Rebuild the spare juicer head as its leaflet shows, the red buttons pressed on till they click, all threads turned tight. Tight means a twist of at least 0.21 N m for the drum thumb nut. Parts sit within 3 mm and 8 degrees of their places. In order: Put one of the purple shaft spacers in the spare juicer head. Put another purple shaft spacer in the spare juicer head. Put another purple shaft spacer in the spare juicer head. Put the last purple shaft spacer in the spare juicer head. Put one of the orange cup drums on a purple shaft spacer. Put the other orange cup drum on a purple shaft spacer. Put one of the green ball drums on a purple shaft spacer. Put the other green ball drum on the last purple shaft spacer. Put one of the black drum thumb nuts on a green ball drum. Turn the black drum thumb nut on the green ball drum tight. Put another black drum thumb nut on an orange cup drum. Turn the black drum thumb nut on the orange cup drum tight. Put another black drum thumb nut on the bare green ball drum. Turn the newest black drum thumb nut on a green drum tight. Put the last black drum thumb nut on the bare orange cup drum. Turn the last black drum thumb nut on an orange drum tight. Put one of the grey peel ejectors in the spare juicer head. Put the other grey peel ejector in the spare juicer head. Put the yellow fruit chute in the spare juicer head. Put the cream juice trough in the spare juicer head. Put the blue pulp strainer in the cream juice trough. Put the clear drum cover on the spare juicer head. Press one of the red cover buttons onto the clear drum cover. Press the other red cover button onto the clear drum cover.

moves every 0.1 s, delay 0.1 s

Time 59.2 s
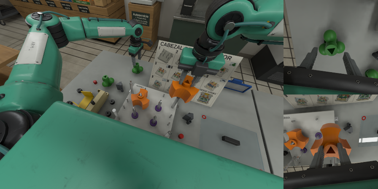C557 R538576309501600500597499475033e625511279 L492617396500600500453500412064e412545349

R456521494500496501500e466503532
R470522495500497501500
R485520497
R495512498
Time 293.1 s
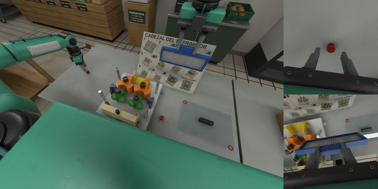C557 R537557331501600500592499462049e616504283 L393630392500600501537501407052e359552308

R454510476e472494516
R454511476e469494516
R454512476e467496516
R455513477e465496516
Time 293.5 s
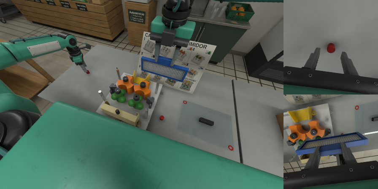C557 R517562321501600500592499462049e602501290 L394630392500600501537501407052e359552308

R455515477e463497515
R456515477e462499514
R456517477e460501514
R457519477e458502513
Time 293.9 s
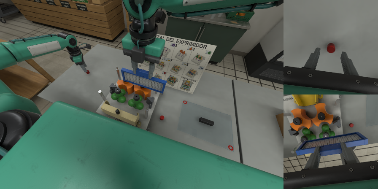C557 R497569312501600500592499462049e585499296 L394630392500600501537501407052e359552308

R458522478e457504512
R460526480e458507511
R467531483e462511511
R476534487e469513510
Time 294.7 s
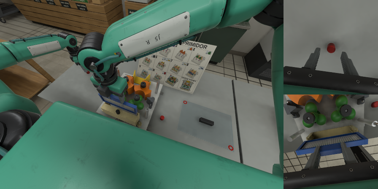C557 R474593300500600500592500462049e562506303 L394630392500600501537501407052e359552308

hold
hold
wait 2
R501499499
R501499500
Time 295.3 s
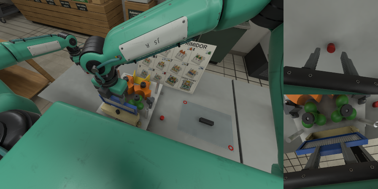C557 R474593301500600500592500462049e562506303 L394630392500600501537501407052e359552308

hold
R501499499
hold
R501500498
R503503497
R504506497
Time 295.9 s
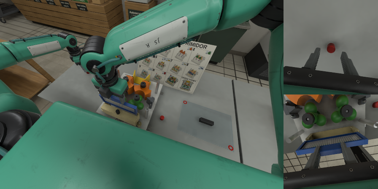C557 R474593301500600500592500462049e562506303 L394630392500600501537501407052e359552308

R503507498
R501507499
R500511499
R500517498
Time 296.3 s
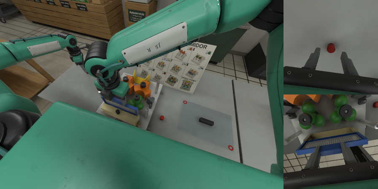C557 R475597300500600500592500462049e562508304 L394630392500600501537501407052e359552308

R501526498
R501531499e490514506
R500527499e491512505
R500518499e494509504
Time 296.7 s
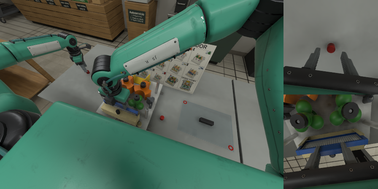C557 R475609300500600500592500462049e558513306 L394630392500600501537501407052e359552308

R501509498e497507503
Re499503501
hold
hold
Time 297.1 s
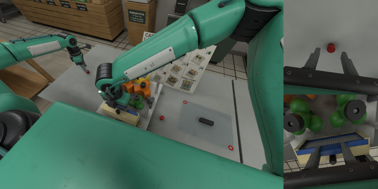C557 R475612300500600500592500462049e558514307 L394630392500600501537501407052e359552308

R501500499500499501514
hold
R501500499500500500500
hold
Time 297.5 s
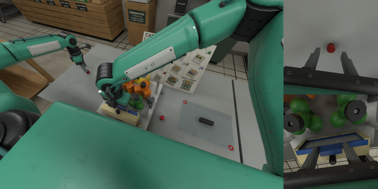C557 R475612300500600500593500462063e558514307 L394630392500600501537501407052e359552308

R500499498
hold
R501498499
R501489499
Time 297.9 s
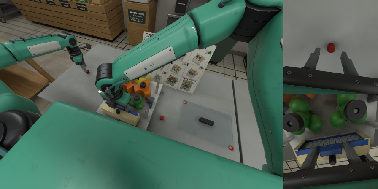C557 R475612300500600500593500462063e558514307 L394630392500600501537501407052e359552308

R502478498
R509467498
R519461497
R534466496e538481489
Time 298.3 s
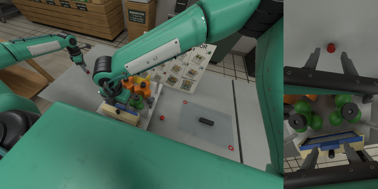C557 R478601300500600500593500462063e565508304 L394630391500600501537501407052e359552308

R546477495e546485488
R552488495e551492488
R554496495e552498487
R554502495e552503486
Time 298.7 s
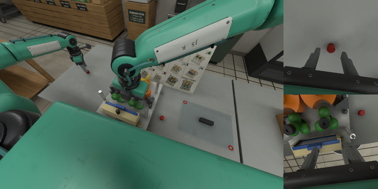C557 R497593299500600500593500462063e587503298 L394630392500600501537501407052e359552308

R554506494500500500510e551504483
R555510494e550506480
R555511494500500499512e549509478
R554513494e548512477
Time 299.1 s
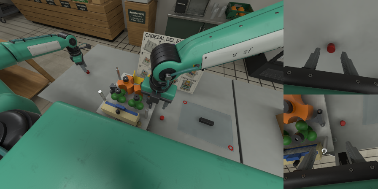C557 R521596297499600500593501462082e610506289 L394630392500600501537501407052e359552308

R553514495500500499511e547513474
R553516495e546515471
R552517495500500500504e544517467
R552518495e542518464
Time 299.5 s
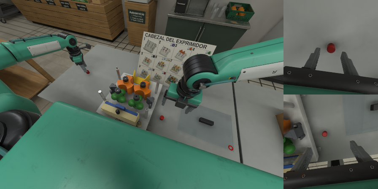C557 R543603295499600500593501462098e630512276 L393630392500600501537501407052e359552308

R551519495
R551521494500500499500
R550522495
R549523495
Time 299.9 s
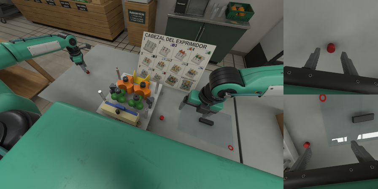C557 R565612294499600500593501462098e647522258 L393630392500600501537501407052e359552308

R549524495e527532457
R547526496e525540457
R541527496e518538464
R530525497e512526474
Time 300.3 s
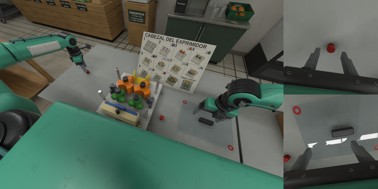C557 R585623292499600500593501462098e658538239 L393630392500600501537501407052e359552308

R518519497e504518488 L500499499
R508510498500500499500e503511494
hold
hold
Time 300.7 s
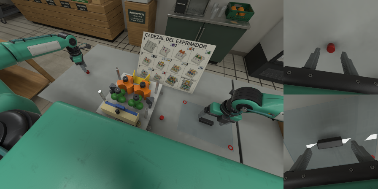C557 R592630292500600500593500462098e659543235 L393630392500600501537501407052e358552308

hold
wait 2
R500500500
hold
hold
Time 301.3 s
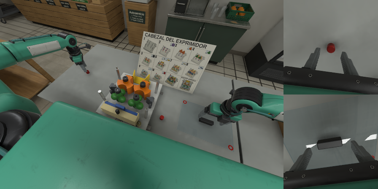C557 R592630292500600500593500462098e659543235 L393630392500600501537501407052e358552308

hold
R499505499
R498511500
R498516500
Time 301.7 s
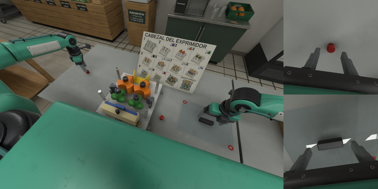C557 R592632292500600500593500462098e659544237 L393630392500600501537501407052e359552308

R499518499
R500515499
R501509499
R501504499
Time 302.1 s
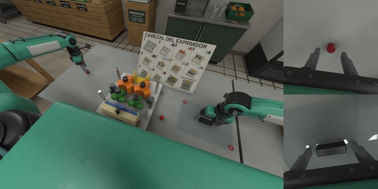C557 R591638292500600500593500462098e659546239 L393630392500600501537501407052e358552308

hold
hold
R500500499500500500460
R500500499500500500460
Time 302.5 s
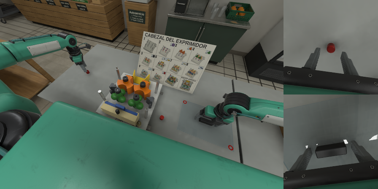C557 R591639292500600500593500462086e659547239 L393630392500600501537501407052e358552308

R500500499500500500460
R500499499500500500460
R500499499500500501490
R500499499500500501490
R500500499500500500490
hold
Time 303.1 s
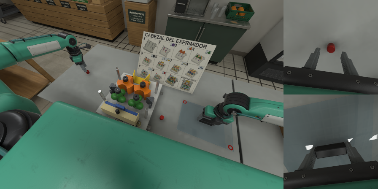C557 R591639292500600500593500462070e659547240 L393630392500600501537501407052e358552308

hold
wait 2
R500489499
R500478499e502489493
R497464500e499483496
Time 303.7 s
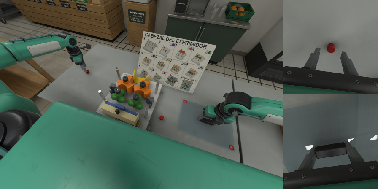C557 R591635292500600500593500462070e659545238 L393630392500600501537501407052e358552308

R492454501e498479498
R484450504e496478506
R477451507e493477516
R470456510e489475527
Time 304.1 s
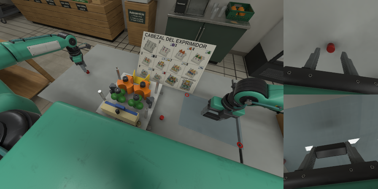C557 R585615294500600500593500462070e657536240 L393630392500600501537501407052e358552308

R464460512e484473535
R460466513e478473540
R456470514e474473543
R454475514e470477544
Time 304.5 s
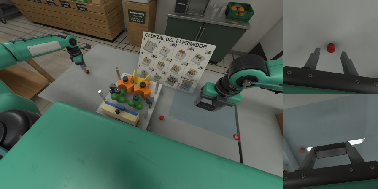C557 R568600300500600499593499462070e648524257 L393630392500600501537501407052e358552308

R453479514e467480544
R452483515501500501500e464484543
R450486516e461485542
R450489516e458487539
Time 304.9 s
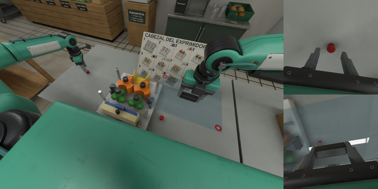C557 R546593307500600500592500462070e632516276 L393630392500600501537501407052e359552308

R450490516e456491537
R449492515e455494535
R449495516e453497533
R450497516e453498529
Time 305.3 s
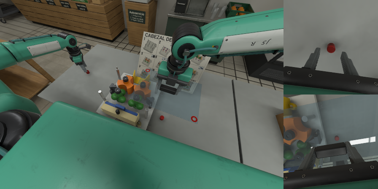C557 R524590314500600500592500462070e612512291 L393630391500600501537501407052e359552307

R450498516e452501527
R450500516e452504524
R450502516e451506522
R453504515e452508519
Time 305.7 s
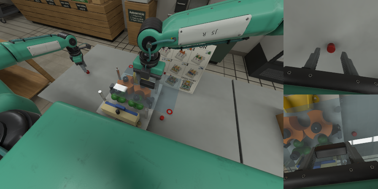C557 R502590321500600500593500462070e590512302 L394630391500600501537501407052e359552307

R456505514e455510516
R466507511e464511512
R478507508e476510508
R490504504e487506504
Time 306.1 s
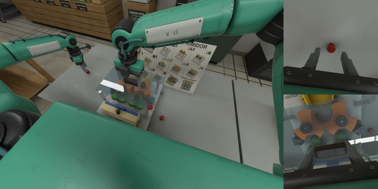C557 R486594326500600500593500462070e575516307 L394630391500600501537501407052e359552307

Re495502501
hold
hold
hold
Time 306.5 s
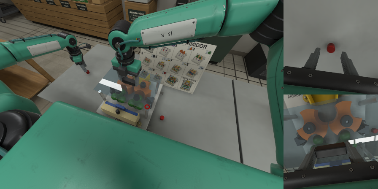C557 R485594327500600500593500462070e574516307 L394630391500600501537501407052e359552307

hold
R501502499500499500500
R501505499500499499500
R501508500
R501510499
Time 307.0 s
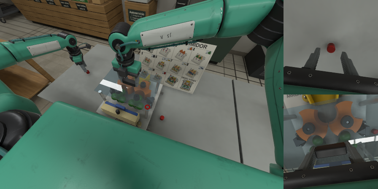C557 R485597327501600500593499463070e574517308 L394630391500600501537501407052e359552307

R501510499
R501508499
R501504498
hold
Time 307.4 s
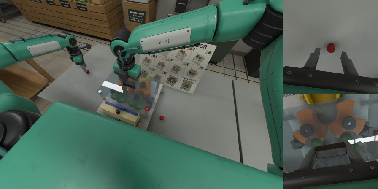C557 R486601327500600500593500463070e573519308 L394630391500600501537501407052e359552307

hold
L501504499
L502510499
L502515499
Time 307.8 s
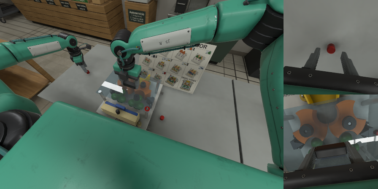C557 R486601327500600500593500463070e574519308 L394632392500600501537501407052e359552308

L501516498
L500513498
L500509499
L501503499
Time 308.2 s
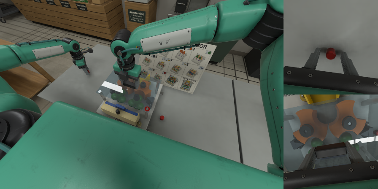C557 R486601327500600500593500463070e574519308 L394639392500600501537501407052e360553309

hold
L501498498500500500460
L500499499500500500460
L500499499500500500460
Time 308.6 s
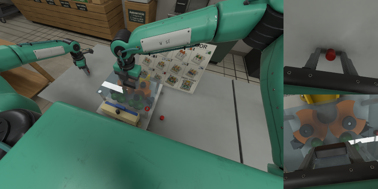C557 R486601327500600500593500463070e574519308 L394639392500600500537500407029e360553310

R501499499 L501499499500500500471
hold
hold
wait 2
R501500499500500500514 L502490498
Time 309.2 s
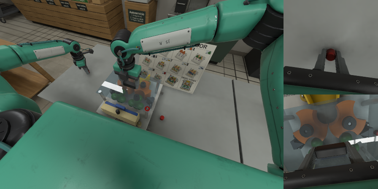C557 R486601327500600500593500463070e574519308 L394639392500600500537500407023e360553310

L505481497
R501500498 L514474492500501500500
R501498498 L525470488
R501490498 L532469485500502500500e501493500
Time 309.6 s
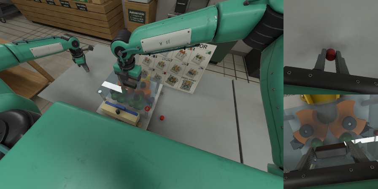C557 R486601327500600500593500463084e574519308 L400629389500600500536501407023e359552307

R502482498 L537469484500503500500e502493503
R512478491 L538471482500503500500e503493504
R524478483 L538472482500503500500
R535484476 L540472481500503500500
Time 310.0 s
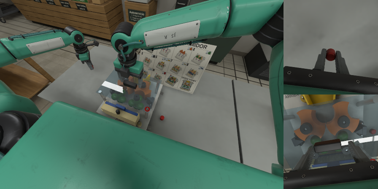C557 R491593324500600500593500463084e580514305 L416617382500600501532501405023e360549308

R541491472500500500480 L541473481
R542497472e539492484 L540475482499502499500
R542500472499500500481e538494483 L539475482499503499500
R542504471e539498482 L540476481500504500500
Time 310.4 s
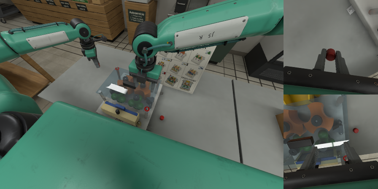C557 R508591312500600500593500463052e597510298 L433606374500600501528501404023e363546313

R542507471 L541476481500503500500e514487517
R541511472 L541477481500503500500e516486518
R538516474 L541479481500503500500e519487520
R529528480 L540482481500503500500e522487521
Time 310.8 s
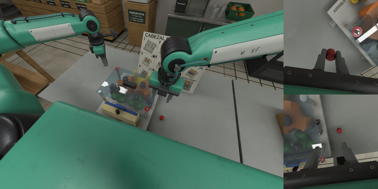C557 R526596301500600500593500463052e614512290 L451597367500600501524501403023e370541321

R518539487 L537485483500503500500
R509546493500500499500 L528493487
R503547498 L519500491499501499500
R500546499e492528516 L509502494
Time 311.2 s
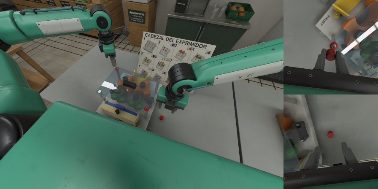C557 R530615298500600500593500463052e615522294 L463593361500600501521501402023e377537327

R500543498e492526514 L503500497
R500533498
R501523499
R501511499
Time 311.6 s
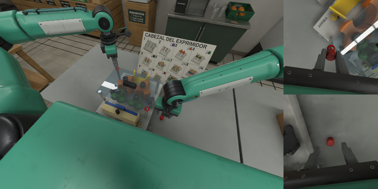C557 R530630298500600500593500463052e613532298 L464593361500600501521501402023e377537328

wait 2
R500499499
hold
L501501499
L501505498
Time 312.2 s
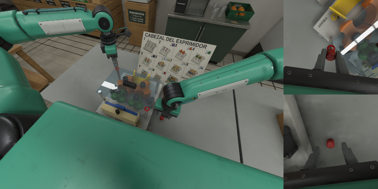C557 R530631298500600500593500463052e613532299 L464594361500600501521501402023e377537328

L500509498
L500512499
L500512499
L501510498
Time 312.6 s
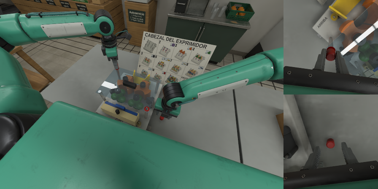C557 R530631298500600500593500463052e612532299 L464598361500600501521501402023e377539328

L501507498
hold
hold
hold
